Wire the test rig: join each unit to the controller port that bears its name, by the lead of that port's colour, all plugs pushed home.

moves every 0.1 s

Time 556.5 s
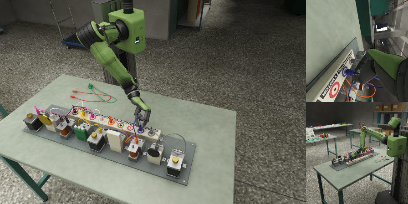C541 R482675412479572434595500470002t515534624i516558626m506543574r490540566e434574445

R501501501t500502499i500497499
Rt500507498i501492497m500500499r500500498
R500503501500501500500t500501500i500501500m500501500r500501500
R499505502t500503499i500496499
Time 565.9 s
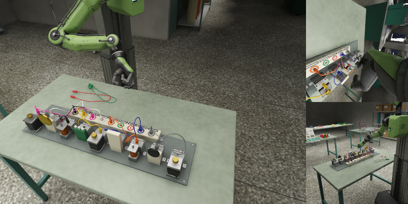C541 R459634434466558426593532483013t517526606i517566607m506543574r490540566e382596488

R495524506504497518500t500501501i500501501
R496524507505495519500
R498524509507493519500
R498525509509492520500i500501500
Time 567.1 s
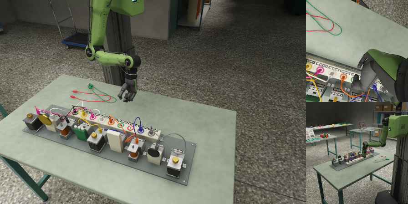C541 R456666446455556430529583548013t517527607i517567608m506544574r491540566e416623507

R500519509518482514500
R500518509519482513500
R500518508519482512500
R500519507520482511500
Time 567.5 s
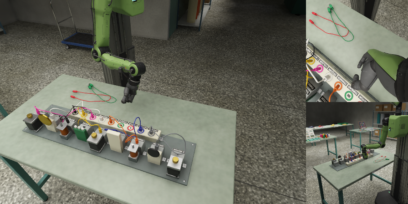C541 R456674450461566436497569573013t517527607i517567608m506544574r491540566e424624506

R500519507520482510500
R500518508521482508500
R500516508521483507500
R501513508518486505500
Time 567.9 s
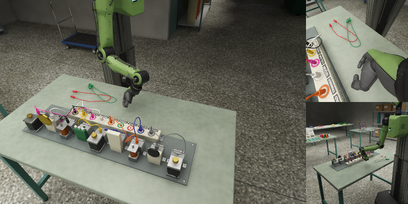C541 R456682453466578447471545585013t517527607i517567608m506544574r491540566e432625504

R501510507514489503500
R500505504508494502500
hold
hold
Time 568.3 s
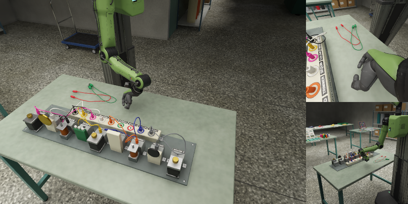C541 R456685456469585458458528586013t517527607i517567608m506544574r491540566e435625503

R500500500500500500500
hold
B500500498
B500500490
B500500479
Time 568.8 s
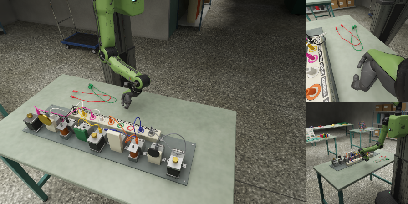C541 R455686456468585458459528587013t517527607i517567608m506544574r491540566e434625503

B500500468
B500500458
B500500448
B500500440
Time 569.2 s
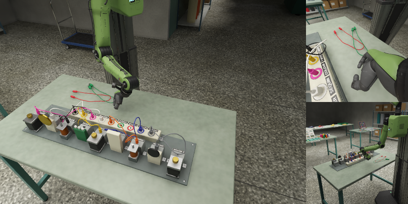C541 R438686456463585463472528592013t517527607i517567608m506544574r491540566e426625506

R499500501 B500500433
B500500428
B500500424
B500500423
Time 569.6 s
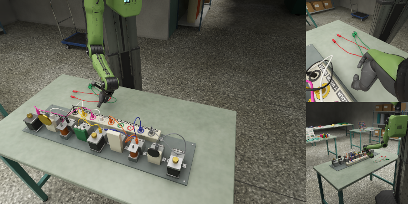C541 R414686462455585472493528596013t517527607i517567608m506544574r491540566e413625513

B501500421
B501500422
B500500424
B500500428
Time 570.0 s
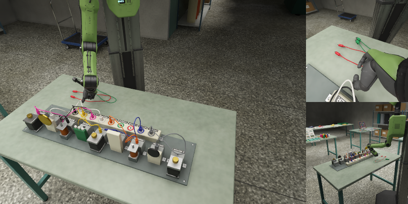C541 R390686474450585483515528595013t517527607i517567608m506544574r491540566e401625524

B500500433
B500500440
B500500448
B501500458
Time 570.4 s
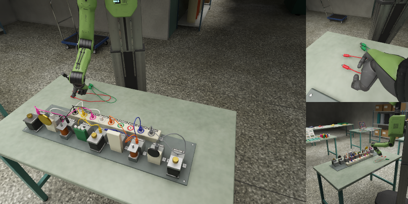C541 R374686486448585492531528591013t517527607i517567608m506544574r491540566e394625534

B501500467
R501500499 B500500478
B500500489
hold
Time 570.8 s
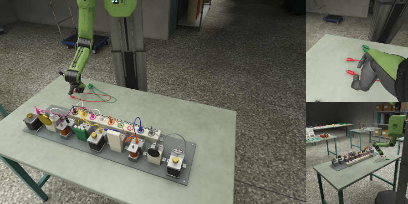C541 R370686491448585495537528589013t517527607i517567608m506544574r491540566e391625538

hold
R500501499501500500500 B500500500
R496507499506501499500
R493513498511502498500
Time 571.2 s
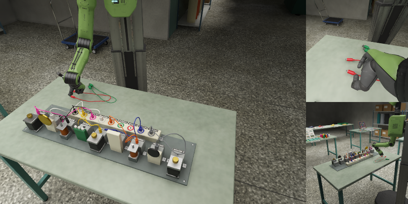C541 R369688491449586501538522590013t517527607i517567608m506544574r491540566e391624535

R492513499514503498500
R494510500515503497500
R496506502515503497500
R497504504513503497500
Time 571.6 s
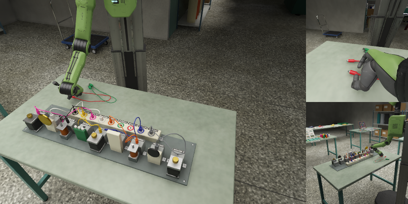C541 R367692491452586519542503591013t517527607i517567608m506544574r491540566e391620521

R496507505508502498500
R494512505
R494513503500500499500
R497512502
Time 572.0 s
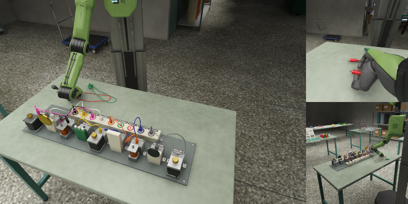C541 R364696494455585526544495590013t517527607i517567608m506544574r491540566e391617513

R499508500499500499500
R500505500
R501503500t500499500
hold
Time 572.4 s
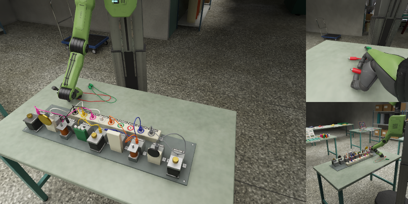C541 R365698494455586526544496590013t519528606i517567608m506544574r491540566e391616511

R500502500
hold
Rt498498501
R500501501
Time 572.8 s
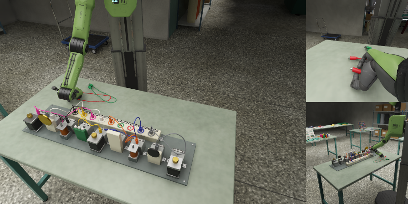C541 R364698494456586526544496590012t519528605i518567608m506544574r491540566e391616511

Rt498501501i500497500
Rt498503501i500495500
Rt499503501
Rt499503501i501495500
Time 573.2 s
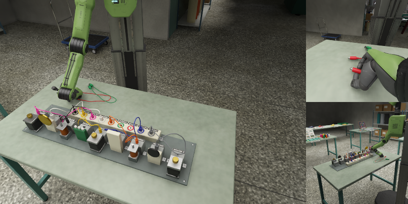C541 R364698493455586525544496590008t519530606i518563608m506544574r491540566e391616511

Rt499503500i501495500
Rt498503500i500495500
Rt498503500i500495500
Rt499499500i500499499
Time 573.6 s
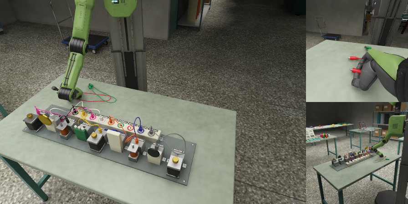C541 R364698493456586526544496590003t519532606i518558608m506544574r491540566e391616511

Rt499501499i501497498m500500499
Rt499504498i501494497m500500497r500500497
Rt499506498i501493497
Rm500500497
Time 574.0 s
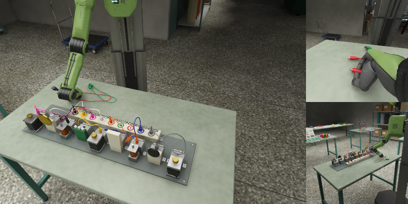C541 R364698493456586526544496590002t519534605i518557608m507544571r491540563e391616511

Rm500500497r500500497
Rm500500497
Rm500500497r500500497
R500500501t499506497i501492496m500500497r500500497
R500494501501500500500t500511495i502488493m500500497
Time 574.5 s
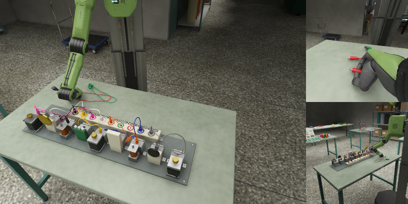C541 R364698493456586526544496590002t519534605i518557608m507544567r491540560e391616511

R500485501502500501500t501514493i504485491m500500497r499501498
R499476498506504503500t501511495i503488493m500500497r499501498
R498472495511509504500t500506497i501493496m500501498
R494476488506513511500m500501498r500501498
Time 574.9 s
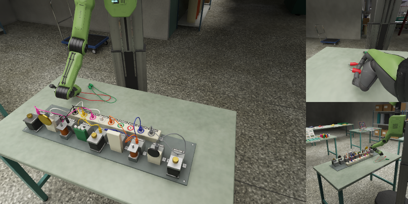C541 R364689493455582536549489586001t518534606i518557608m507544564r490541557e390614508

R491482483497515519500
R490485482492515522500r500502499
R490485482489515523500
R489484481488515522500
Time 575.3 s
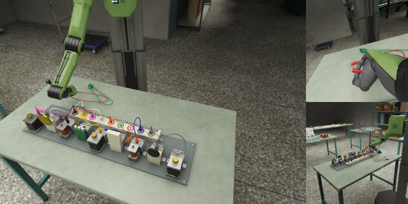C541 R359681485440569541567515573002t518534606i518558608m507545563r490543556e388611504

R489483479487515521500
R488478471483512519500
R487474465480509516500
R489475467480504511500i502491496
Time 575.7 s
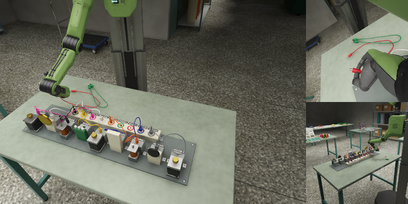C541 R353672473429560537570550551002t518534606i518558608m507545562r490543556e385610505

R492479471482499507500t501506497i502492496
R495488483489498503500
Ri501492496
hold
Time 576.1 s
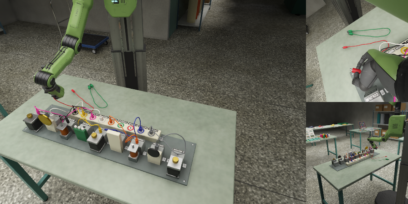C541 R351666464425561526566563542002t518534606i519558608m507545562r490543556e383611507

R500500501500500500500
hold
hold
B495500501
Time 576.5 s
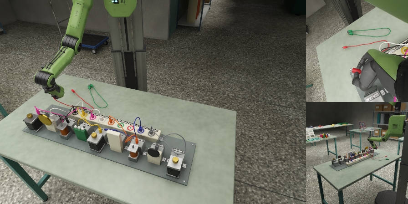C541 R351666465425561526566563542002t518534606i518558608m507545562r490543556e383611507

B485500504
B472500509
B461499513
B451499516
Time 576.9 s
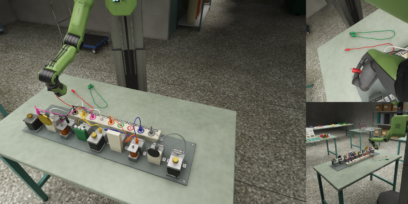C541 R353667473425561525565562544002t518534606i518558608m507545562r490543556e384611516

B444499517
B438499518
B436499519
B436499519
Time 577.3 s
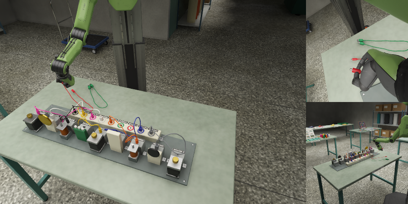C541 R357666494423561520562563547002t518534606i518558608m507545562r490543556e386611539

B439499519
R500500499 B444499517
B452499514
B461499511
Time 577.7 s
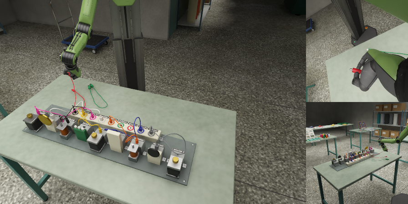C541 R360666514422561516560563550002t518534606i518558608m507545562r490543556e386611560

B472500508
B485500504
hold
hold
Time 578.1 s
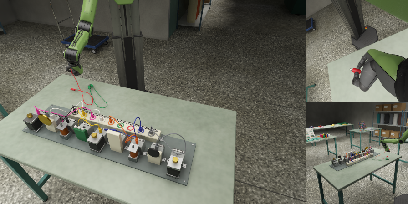C541 R360666521422561515559563551002t518534606i518558608m507545562r490543556e386611567

hold
hold
hold
hold
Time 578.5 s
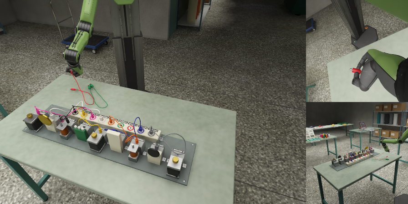C541 R361666520422561515559563551002t518534606i518558608m507545562r490543556e386611566

hold
hold
R501491489493500501500
R501481479484500503500
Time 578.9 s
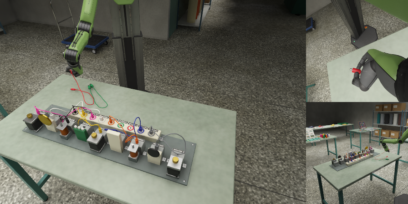C541 R361665518422561513558565549002t518534606i518558608m507545562r490543556e386611567

R501474471477501504500
R501470467473502504500
R499468468471503504500
R498467474472505504500
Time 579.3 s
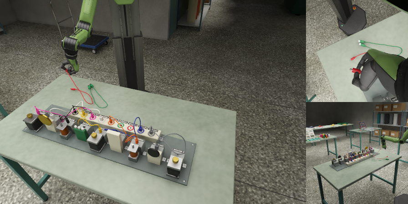C541 R361652504418557492555582518002t518534606i518558608m507545562r490543556e383612570

R496461487473511504500i502491495
R495455499475515503500i501492496
R494451505475516502500i501491495
R495448506474515501500t501508496i501490494
